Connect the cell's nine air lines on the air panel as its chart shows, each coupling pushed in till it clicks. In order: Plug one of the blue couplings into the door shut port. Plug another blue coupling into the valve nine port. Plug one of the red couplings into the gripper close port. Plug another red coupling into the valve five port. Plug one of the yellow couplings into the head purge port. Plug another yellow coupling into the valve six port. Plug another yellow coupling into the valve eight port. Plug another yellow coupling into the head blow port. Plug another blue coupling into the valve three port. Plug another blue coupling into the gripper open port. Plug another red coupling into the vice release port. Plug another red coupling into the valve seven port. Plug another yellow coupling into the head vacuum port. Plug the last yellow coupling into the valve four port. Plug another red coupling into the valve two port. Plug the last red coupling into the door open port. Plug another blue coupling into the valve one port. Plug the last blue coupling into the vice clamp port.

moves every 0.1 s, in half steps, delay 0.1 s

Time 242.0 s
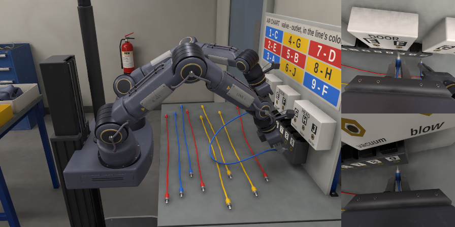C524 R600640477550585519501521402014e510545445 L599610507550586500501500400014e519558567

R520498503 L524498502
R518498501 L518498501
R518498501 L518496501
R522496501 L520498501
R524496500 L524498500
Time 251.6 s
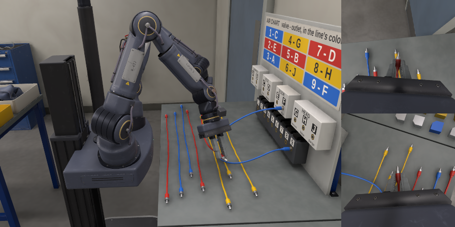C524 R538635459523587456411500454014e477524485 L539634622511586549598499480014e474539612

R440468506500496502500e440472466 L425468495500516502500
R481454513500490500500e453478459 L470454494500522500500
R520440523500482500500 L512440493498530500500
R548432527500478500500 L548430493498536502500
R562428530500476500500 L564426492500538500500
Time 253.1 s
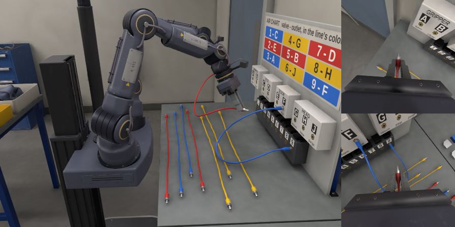C524 R565605496543587474457494410014e474521479 L566600611544587522545500411014e463531608

R549526599496464500500 L561502460500536500500
R549526601496462500500 L561502460500536500500
R551526597494464500500 L559502460500536498500
R550528589494466500500 L556504464500532498500e553546514
R551542571496472500500 L550508469502526500500e551544511
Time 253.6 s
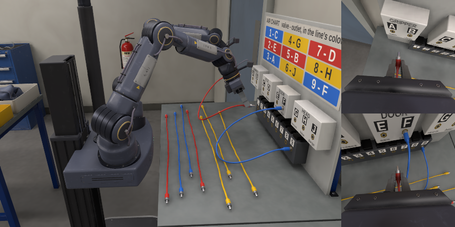C524 R579612523548586484488488401014e487532492 L583601601549587506513500401014e476541614

R553556547498480498500 L541514477502520500500
R553574516498488498500 L533520486
R550584497 L524526494500504498500
R545582487 L524526496
R541572485 L526524498
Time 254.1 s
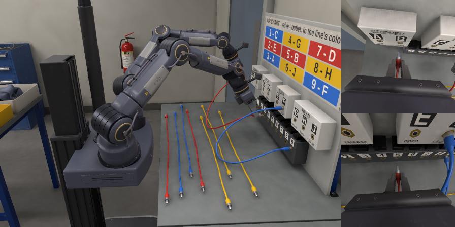C524 R593631531550586488501485401014e501547499 L593607597550587501501500400014e487550615

R529550488 L522516499
R518528493 L516508499
R506510498 L508500497
hold
hold
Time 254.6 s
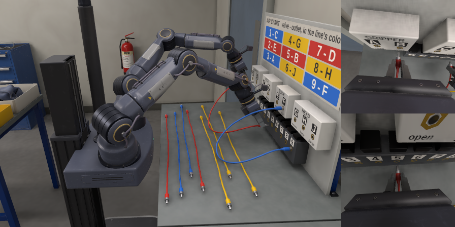C524 R599640529550586488501486401014e508557500 L598610597550586501501500400014e492554614

hold
R500498496 L498498498
R510496497502498498500 L506498496500500498500
R518496499502496496500 L514496493500500496500
R520498499 L518496495
R518498499 L518496497
R518498499 L518496497
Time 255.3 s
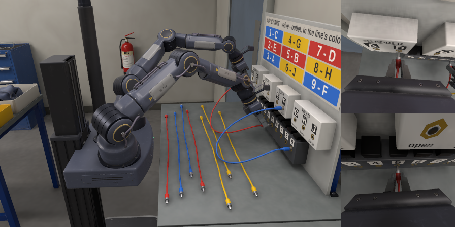C524 R602640529552585490503486401014e509558500 L601610597552586501501500400014e494555614

R520496497 L518496499
R524496496 L524494498
R524496496 L524494498
R524494498
R520496499
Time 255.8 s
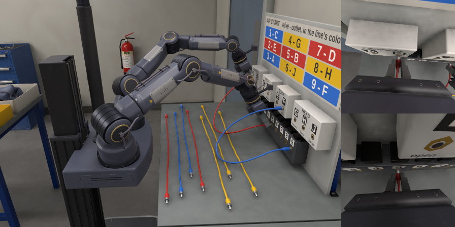C524 R605640530550586489503486401014e512563499 L604610597549587500501500400014e498558611

R504496498 L502496500
R498498496 L494496498
R496498496 L492498499
hold
hold
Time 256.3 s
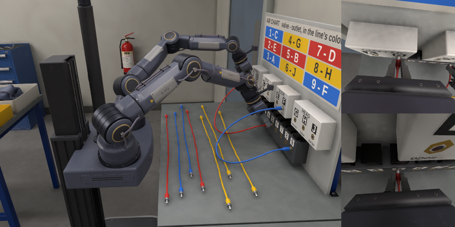C524 R606640530552585490503486401014e512562499 L605610597552586500501500400014e497557612

R498498496500500498510 L496496498500500500510
hold
hold
L494496498
hold
